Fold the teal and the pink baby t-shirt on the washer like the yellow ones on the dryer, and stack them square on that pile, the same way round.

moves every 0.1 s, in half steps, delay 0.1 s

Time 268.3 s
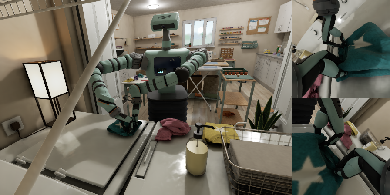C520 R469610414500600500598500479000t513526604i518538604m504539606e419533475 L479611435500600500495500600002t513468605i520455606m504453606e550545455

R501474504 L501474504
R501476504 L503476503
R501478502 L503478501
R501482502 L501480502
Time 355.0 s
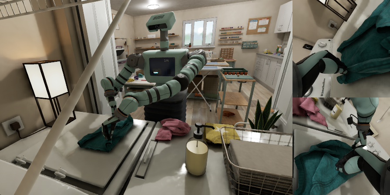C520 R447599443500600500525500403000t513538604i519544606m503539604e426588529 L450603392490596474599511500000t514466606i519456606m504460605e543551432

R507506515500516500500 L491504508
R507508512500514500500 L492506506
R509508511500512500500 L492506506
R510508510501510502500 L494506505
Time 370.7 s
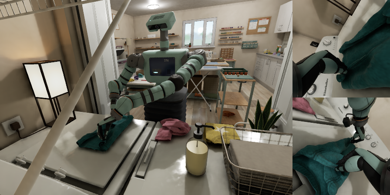C520 R447606447499600500492500400000t513535606i518544606m502538605e431592534 L442606395487592464597519513000t514466606i519456606m504461605e538552436

R501496502499500498500t499490499i499511500m500518501 L498494504t499508499i500490500m500488500
Rt499483498i499516499m500520500 L498496504t500514499i502487499m500485501
R503496500t499481499i499517499m500518500 L498496504t500518498i501486499m501483501
R502494499t500489499i499510499m500509499 Lt500511499i500492499m500490500
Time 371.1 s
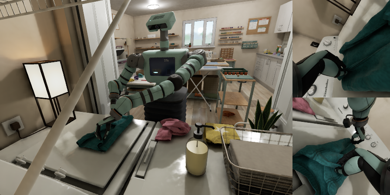C520 R447606447500600500492500400011t513528605i518552606m503552606e431592535 L440606395486592463597520513008t513470605i518448606m503450605e536552437

R502494499500498500500t500496500i500503500m500503500 L503496503t500504500i500498500m500496500
R503494500 L503494503500500503500
R502490499 L504492505
R502484499 L507488505
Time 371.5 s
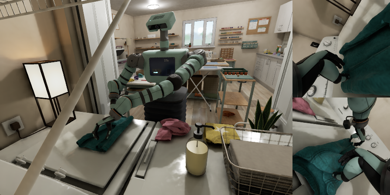C520 R447605446500600500493500400031t513517604i518561605m503561605e430592534 L440606396486592463597520513027t513481605i518441605m503441605e536552438

R503474495500498500500 L512480506
R504462492500496500500 L516472507
R501456489 L519466508
R502458486500496500500 L522464508
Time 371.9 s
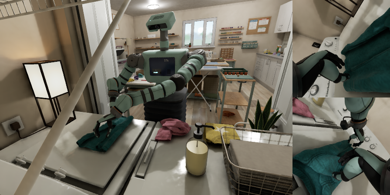C520 R447600445500600500494500400031t513517604i518561605m503561605e428590531 L441602397485592463597521513026t513480605i518441605m503441605e540551434

R502470486498492501500 L523468510e528486475
R500484484497488503500 L524476511503498500500
R497492484497482503500 L526480510504496499500
R496496483495478504500 L527482512506494501500
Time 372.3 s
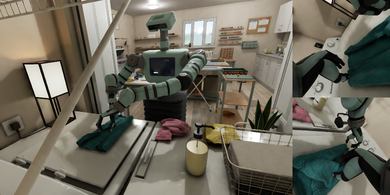C520 R446594442500600499500499400030t513517604i518561605m503561605e425587526 L446596398485592464597521514026t513480605i518441605m503441605e547549428

R495496478494476505500e504500489 L527482512506494501500
R493496475494476505500 L527482512506496501500
R490498475495474504500 L530484512507496499500
R489498473495474504500 L531486513507494499500
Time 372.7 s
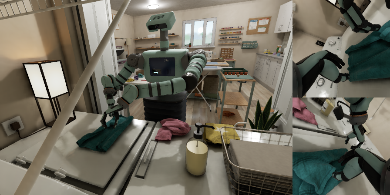C520 R445594437497600495518496402030t513518604i518561605m503561605e425586524 L451593401486593467596520518026t513480605i518441605m503441605e553549425

R487496472494476505500 L531486513506494501500
R486498470494476505500 L533486512506494501500
R485498468494476505500 L534486514506494501500
R484496467494476505500 L535488515506496501500
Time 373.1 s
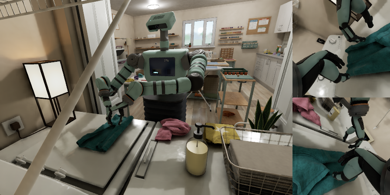C520 R441594430495599491537493407030t513518604i518561605m503561605e424584520 L458590403488595471595520524026t513480605i518441605m503441605e559549422

R482496465495478504500 L535490515506496501500
R482498465495478504500e505490465 L534490514506496501500
R482498465494478505500e507490464 L534490514506496501500
R481498464494478505500e506486462 L537490514506494501500
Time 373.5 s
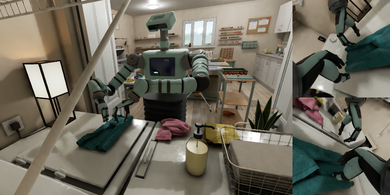C520 R437595422495599486553491416030t513518604i518561605m503561605e424581513 L465589406488596474594519528026t513480605i518441605m503441605e566549420

R480496465495480504500e506482462 L535492515504494499500
R481496467495482504500 L532494515504496499500
R482498468495482504500 L531494513506496501500
R481500469497484505500 L533494512
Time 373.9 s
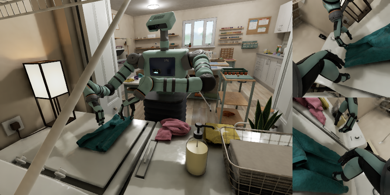C520 R432595413495598482566490425030t513518604i518561605m503561605e425577505 L472587410489597477593518532026t513480605i518441605m503441605e572550419

R481498469497484505500 L530494512504498499500
R483498470497486503500 L529496510504496499500
R483498473497488503500 L527496512503496500500
R483496475497488503500 L526496513503498500500
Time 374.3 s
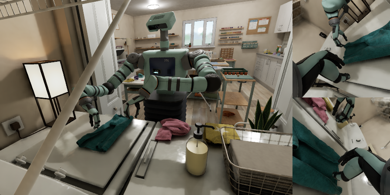C520 R427595406495598479575490434030t513518604i518561605m503561605e426572497 L478587412489597480592517535026t513480605i518441605m503441605e578550418

R485496478497488503500 L523496512503498500500
R489498480497490503500 L519496508503498500500
R494496489 L512498506
hold
